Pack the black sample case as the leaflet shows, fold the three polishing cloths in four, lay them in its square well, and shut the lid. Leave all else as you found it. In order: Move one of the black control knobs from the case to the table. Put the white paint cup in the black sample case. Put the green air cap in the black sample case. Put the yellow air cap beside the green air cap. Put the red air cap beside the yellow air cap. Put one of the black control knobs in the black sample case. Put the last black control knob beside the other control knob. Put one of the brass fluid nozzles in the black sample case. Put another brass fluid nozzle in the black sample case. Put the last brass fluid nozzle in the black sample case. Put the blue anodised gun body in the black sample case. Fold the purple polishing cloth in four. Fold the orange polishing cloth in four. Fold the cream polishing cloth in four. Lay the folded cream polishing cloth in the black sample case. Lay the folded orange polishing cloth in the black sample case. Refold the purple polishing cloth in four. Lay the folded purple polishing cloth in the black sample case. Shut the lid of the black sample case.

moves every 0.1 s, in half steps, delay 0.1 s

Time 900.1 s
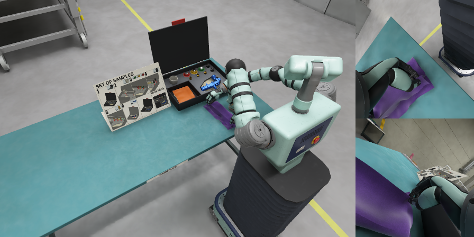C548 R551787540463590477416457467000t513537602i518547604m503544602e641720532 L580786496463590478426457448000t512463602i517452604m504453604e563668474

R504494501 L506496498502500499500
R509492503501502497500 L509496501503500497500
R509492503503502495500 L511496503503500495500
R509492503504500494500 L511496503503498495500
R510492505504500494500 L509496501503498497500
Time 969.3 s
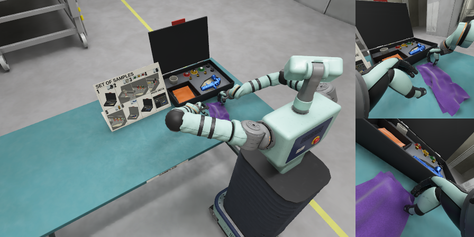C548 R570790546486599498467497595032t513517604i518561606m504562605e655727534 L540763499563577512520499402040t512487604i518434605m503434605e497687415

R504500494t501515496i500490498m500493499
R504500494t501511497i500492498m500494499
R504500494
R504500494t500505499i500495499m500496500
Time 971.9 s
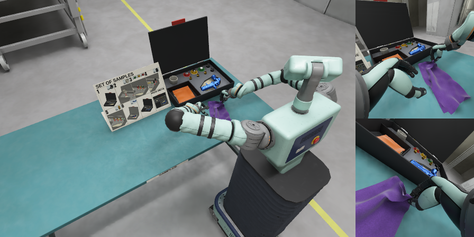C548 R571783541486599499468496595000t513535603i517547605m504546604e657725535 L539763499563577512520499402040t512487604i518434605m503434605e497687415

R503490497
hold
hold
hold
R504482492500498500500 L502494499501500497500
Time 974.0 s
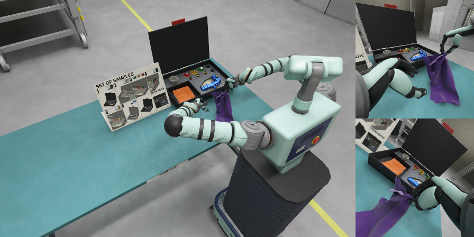C548 R573750531484599494452497588000t513535603i517547605m504546604e662707540 L539755501571568520527501404042t513488604i518433605m503433605e496688409

R505458490500492500500 L501484504501498496500t500501500i500499500m500499500
R503456491498492501500 L501486502501496497500
R504458492498492501500 L503484503503496497500t500501500i500499500m500499500
R503460495498492501500 L503484503503496495500t500501500
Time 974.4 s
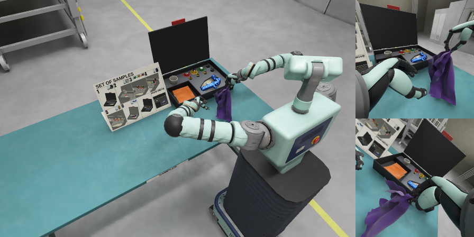C548 R573741529484598493447498585000t513535603i517547605m504546604e662701541 L539752502572565522529500404044t513489604i518432605m503432605e497688409

R501462497497492499500 L503484503501496496500t500501500i500499500m500499500
R502462499498494501500 L504484505501498496500t500501500
R503464501498494501500 L504484505501498496500t500501500i500499500m500499500
R501464502500492500500 L504484505503496495500t500501500
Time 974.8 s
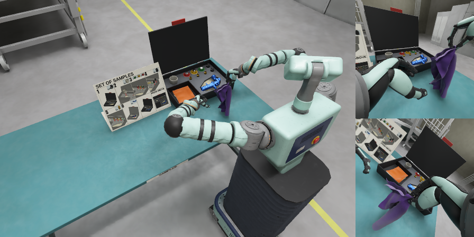C548 R573733529484598491442499582000t513535603i517547605m504546604e664697541 L539749503574562524531500405046t513490604i518431605m503431605e497688408

R501462502500492500500 L504484505503496497500t500502500i500499500m500499500
R502464499498492501500 L503486503501496497500
R502466499498492501500 L503484503501496496500i500499500m500499500
R503468501500494500500 L503484503501496496500
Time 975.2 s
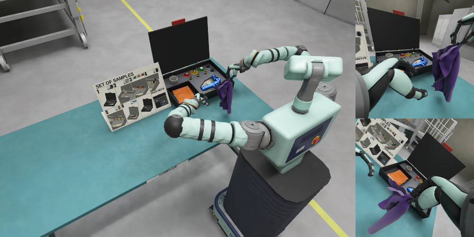C548 R573726529485598489438499579000t513535603i517547605m504546604e665693541 L540746504575560527534500406048t513491604i518431605m503430605e497687408

R501472502500496500500 L503488503501498497500
R500480500498496501500 L503490503
R502486499 L503492501502498499500
R504492499
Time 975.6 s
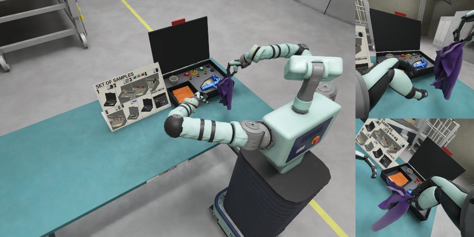C548 R573720530486598488435500576000t513535603i517547605m504546604e665690541 L540744505576558529536500407049t512492604i518430605m503430605e497687408

hold
hold
hold
hold
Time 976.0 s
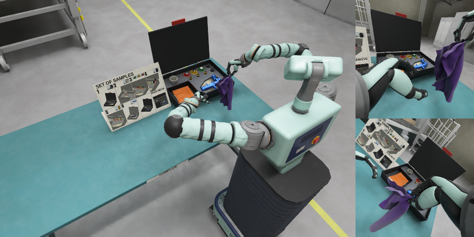C548 R573719530486598487434500575000t513535603i517547605m504546604e665690541 L540743506576558530536501407049t512492604i518430605m503430605e497687407

hold
hold
hold
hold
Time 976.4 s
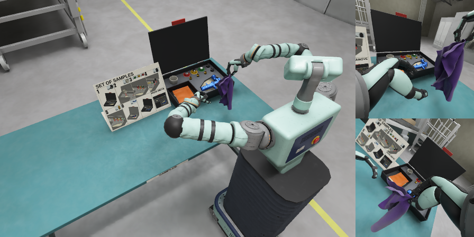C548 R573720530486598487434500575000t513535603i517547605m504546604e665690541 L540743506576558530536501407049t512492604i518430605m503430605e497687407

hold
hold
hold
hold
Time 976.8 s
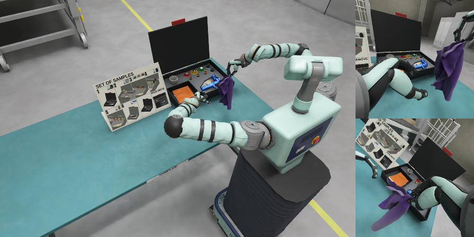C548 R573720530486598487434500575000t513535603i517547605m504546604e665690541 L540743506576558530536501407049t512492604i518430605m503430605e497687407

hold
hold
hold
L504494501
L508480506497500505500
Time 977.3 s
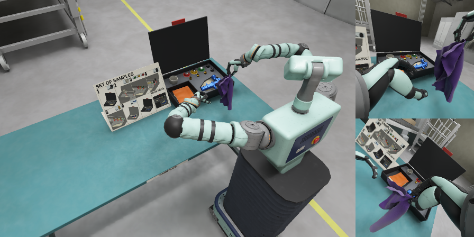C548 R573720530486598487434500575000t513535603i517547605m504546604e665690541 L540743506576558530536501407049t512492604i518430605m503430605e497687407

L512466511495500510500
L515460514496498512500
L516460516496498512500
L513460515496498512500
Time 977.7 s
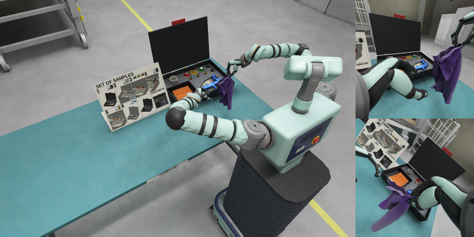C548 R573720530486598487434500575000t513535603i517547605m504546604e665690541 L541739508573562529537500407049t513492604i518430605m503430605e499677411

L513458515494498513500
L515460514494498513500
L516464516496498512500
L518470517496498512500
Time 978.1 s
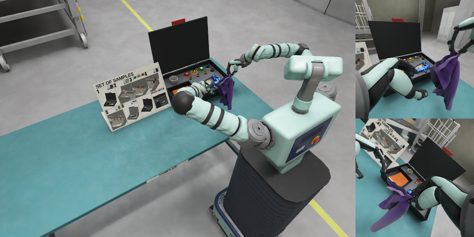C548 R573720530486598487434500575000t513535603i517547605m504546604e665690541 L544730512566570527538500408049t513492604i518430605m503430605e506662418

L523476518496498512500e536458532
L523480520495498510500e534466533
L523484520495498510500e537466536
L525486519496498512500e539468535
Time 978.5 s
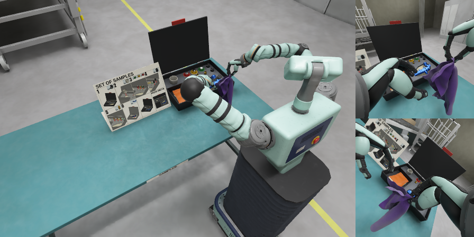C548 R573720530486598487434500575000t513535603i517547605m504546604e665690541 L548725516560576525540500408049t513492604i518430605m503430605e514652424

L525490517497498509500
L521496514497498505500
L520502510
L517508507
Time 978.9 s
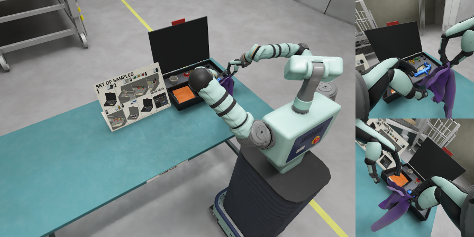C548 R573720530486598487434500575000t513535603i517547605m504546604e665690541 L553724520554581524541499409049t513492604i518430605m503430605e521647430

L514512504
L514514504
L515512506t500499500m500501500
R501496497 L514510504
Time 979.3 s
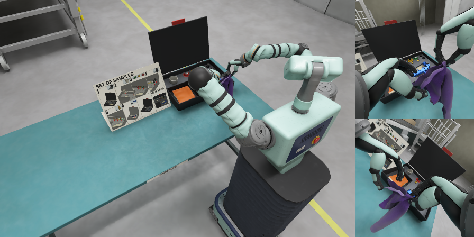C548 R573720530486598487434500575000t513535603i517547605m504546604e665690541 L556727522554581524541499409049t513492604i518430605m503430605e520649434

L513510502
L509506501
L506502500
hold
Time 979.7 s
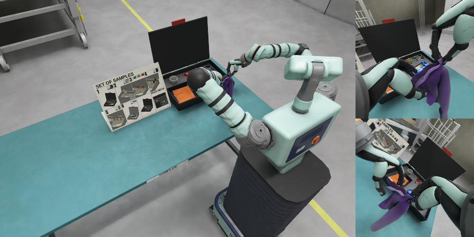C548 R573719530486598487434500575000t513535603i517547605m504546604e665690541 L558729523554581524541499409048t513491604i518430605m503431605e519652436

hold
hold
hold
hold
L499498498
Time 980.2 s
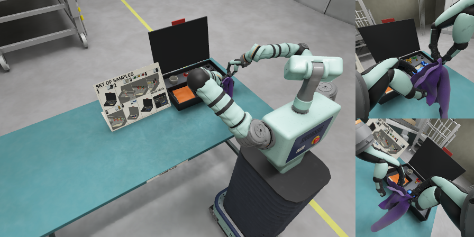C548 R573719530486598487434500575000t513535603i517547605m504546604e665690541 L559730523554581524541499409048t513491604i518430605m503431605e519652436

hold
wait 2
Lt500495500i500505500m500505500
hold
Lt500495500i500505500m500505500
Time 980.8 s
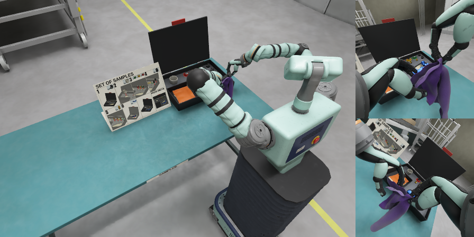C548 R573719530486598487434500575000t513535603i517547605m504546604e665690541 L558730523554581524541499409046t513490604i518431605m503432605e519653436

Lt500499500i500501500m500501500
Lt500495500i500504500m500502500
Lt500499500i500502500
Lt500496500i500503500m500502500
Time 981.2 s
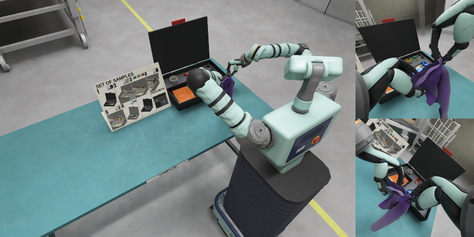C548 R573719530486598487434500575000t513535603i517547605m504546604e665690541 L558730523554581524541499409035t513485605i518437605m503436605e519653436

Lt500499500i500501500m500501500
Lt500495500i500505500m500505500
Li500505500
Lt500495500i500505500m500505500
Lt500496500i500505500m500505500
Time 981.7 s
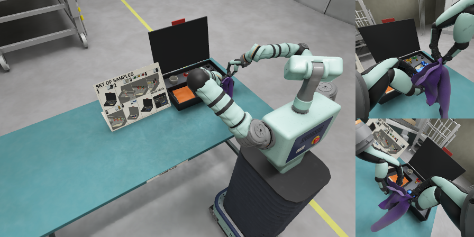C548 R573719530486598487434500575000t513535603i517547605m504546604e665690541 L558730523554581524541499409026t513480605i518442605m503442605e519653436

Lt500498500i500502500m500502500
Lt500495499i500504499m500502500
Lt500498500i500501500m500502500
Lt500496499i500503499
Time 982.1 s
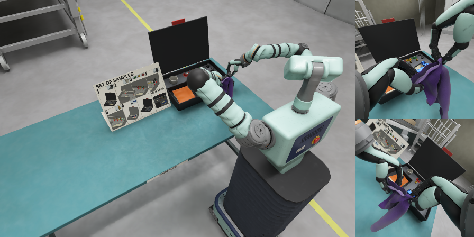C548 R573719530486598487434500575000t513535603i517547605m504546604e665690541 L558730523554581524541499409017t513476604i518446605m503445605e519653436

Lt501490497i499507498m500504499
Lt501484495i499511497m500505498
Lt501489496i500507498
Lt500497500i500502500
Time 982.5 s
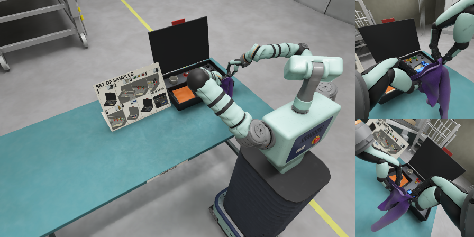C548 R573719530486598487434500575000t513535603i517547605m504546604e665690541 L558730523554581524541499409001t514465602i517454603m503450604e519653436

Lt500501501i500500501m500500501
Lt499503502i500499501
hold
Lt500503501m500501500
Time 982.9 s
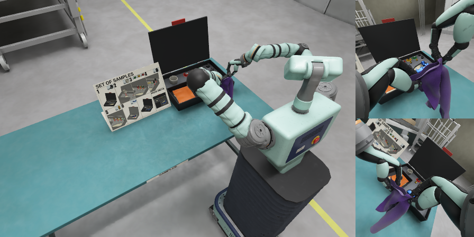C548 R573719530486598487434500575000t513535603i517547605m504546604e665690541 L558730523554581524541499409003t513467603i517453604m503450604e519653436

hold
hold
Lt500502500
hold
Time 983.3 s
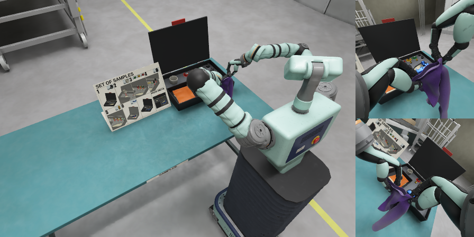C548 R573719530486598487434500575000t513535603i517547605m504546604e665690541 L558730523554581524541499409005t513469604i517452604m503451604e519653436

Li500499501
Lt500501501m500499501
hold
hold
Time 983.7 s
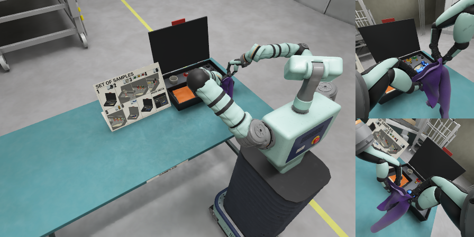C548 R573719530486598487434500575000t513535603i517547605m504546604e665690541 L558730523554581524541499409007t513471604i517451605m503451605e519653436

Lm500501500
Lt500499500i500501500
hold
hold
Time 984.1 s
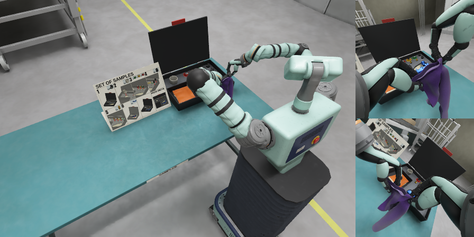C548 R573719530486598487434500575000t513535603i517547605m504546604e665690541 L558730523554581524541499409007t513471605i517452605m503451605e519653436

Lm500501500
Li500501500
hold
Lt500499500
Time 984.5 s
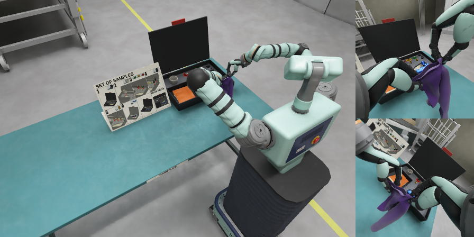C548 R573719530486598487434500575000t513535603i517547605m504546604e665690541 L558730523554581524541499409006t513471605i517453605m503452605e519653436

hold
hold
Lm500501500
hold
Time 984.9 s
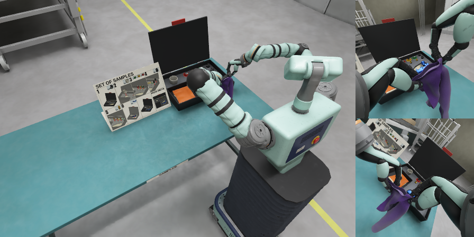C548 R573719530486598487434500575000t513535603i517547605m504546604e665690541 L558730523554581524541499409004t513470605i517453605m503453605e519653436

Li500501500
Lt500495499i500504499m500502500
Lt501489496i500508497m500504498
Lt501483493i499511495m500506497
Lt502483493i499511495m500506497
hold
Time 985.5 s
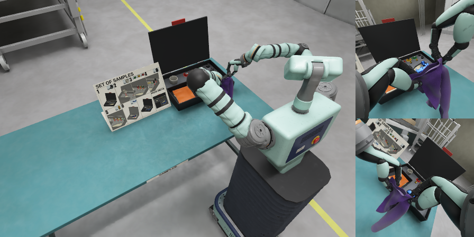C548 R573719530486598487434500575000t513535603i517547605m504546604e665690541 L558730523554581524541499409000t513467604i518456605m503454605e519653436

hold
hold
hold
hold
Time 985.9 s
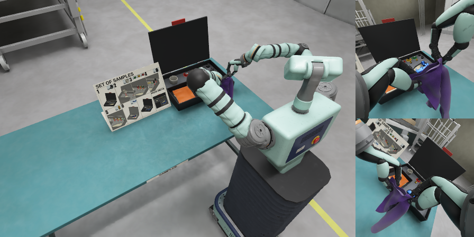C548 R573719530486598487434500575000t513535603i517547605m504546604e665690541 L559730523554581524541499409000t513466604i517455605m503455604e519653436

hold
hold
hold
hold
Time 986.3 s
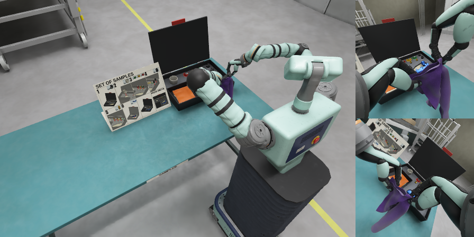C548 R573719530486598487434500575000t513535603i517547605m504546604e665690541 L558730523554581524541499409000t513466604i517455605m503455604e519653436

hold
Le494510500
Le482520496
Le475530494
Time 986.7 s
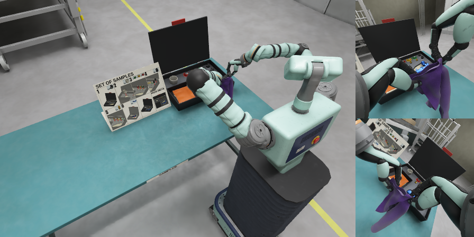C548 R573719530486598487434500575000t513535603i517547605m504546604e665690541 L559730523554581524541499409000t513466604i517455605m503455604e518653436

Le468540492
Le465548490
Le465552490
Le465558490
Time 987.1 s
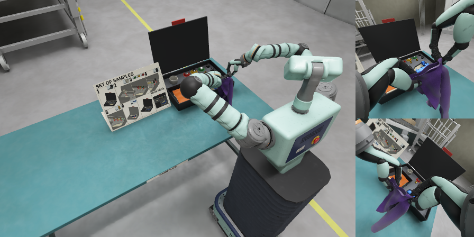C548 R573719530486598487434500575000t513535603i517547605m504546604e665690541 L558730523554581524541499409000t513466604i517455605m503455604e512661434

Le465568490
Le471572495
R502498499 L501494496499502504500e484542497
R500500500500498500500 L498490494496504512500e501502504
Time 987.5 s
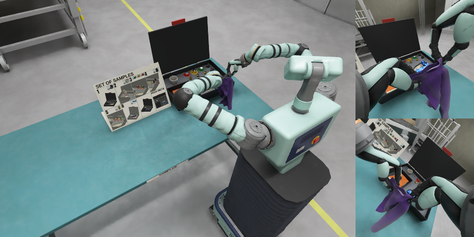C548 R573719530486598487434500575000t513535603i517547605m504546604e665690541 L558730523554581524541499409000t513466604i517455605m503455604e504675432

R503502501 L498488494495504516500
R503502501501498502500 L498486494495504516500
R503502501 L496486495493504517500
R502502499 L496488495493504517500
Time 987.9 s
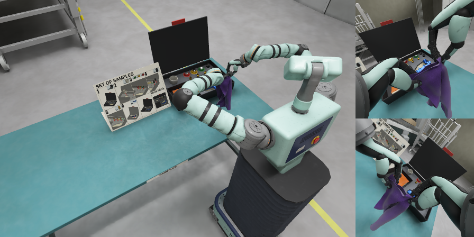C548 R573720530485598487433500574000t513535603i517547605m504546604e665691541 L557728522545587519539500408000t513466604i517455605m503455604e505673432

R500502500500498500500 L496486495495504516500
R500502500 L496486495495504516500
R500502500498498501500 L498486494494504515500
R500504500 L498486494494504515500
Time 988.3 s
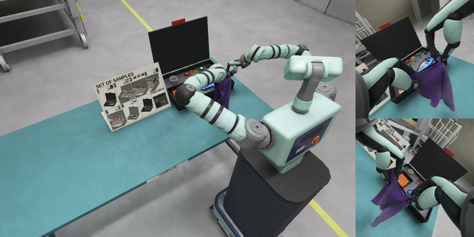C548 R573721531485598487432500574000t513535603i517547605m504546604e666692541 L556726521536592514536500407000t513466604i517455605m503455604e508669433

R503504501501498502500 L499488496496504514500
R502502499 L499488496496502512500
R502500499 L501490496496502508500
R502500499 L501492497497502505500
